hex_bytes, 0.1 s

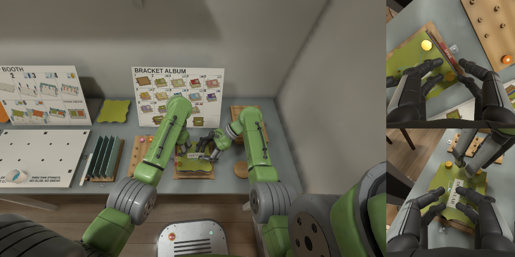R 40 700 324, -67 71 -24, -34 0 94, 20, tips 19 -18 147, 18 18 147, -18 18 146, -18 -18 146. L -70 705 352, -9 99 -11, -83 -1 56, 29, tips 18 22 146, 18 -22 147, -18 -22 147, -18 22 146. Base. Head -5 57. Camera 777, 0 84 55, 100 0 0

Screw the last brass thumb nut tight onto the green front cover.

800800800800800800D7A8008008008008008008008008008008008007FF7CE7FB8747FA560C60800800800800800800800800800800800800800800800800800
